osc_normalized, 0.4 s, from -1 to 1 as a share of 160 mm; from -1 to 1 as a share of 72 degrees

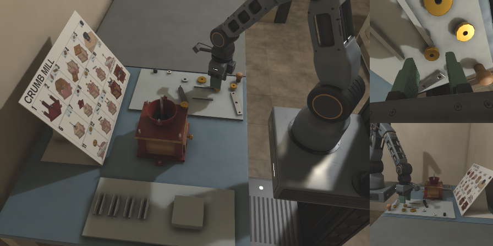R 365 -204 60, 1 0 -100, -34 -94 0, 42. Base. Camera 399 614 782, 7 -64 -77, -99 -12 2

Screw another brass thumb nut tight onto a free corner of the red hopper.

[0.003, -0.003, -0.187, -0.002, 0.010, 0.000, 0.11, 0.000, 0.000, 0.000]
